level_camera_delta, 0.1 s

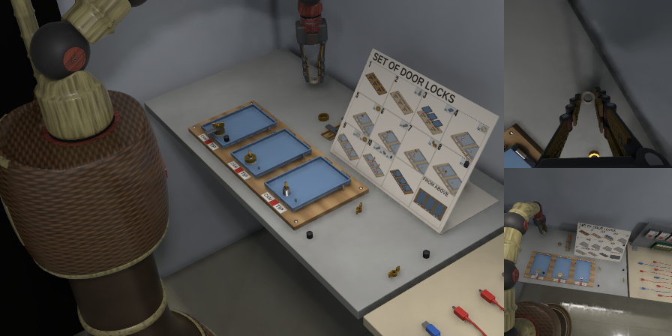R 82 1100 1895, 0 100 0, 100 0 2, 27. Base. Camera 1959, -6 61 79, 99 10 0

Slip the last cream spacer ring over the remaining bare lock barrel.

R497457483500501500473
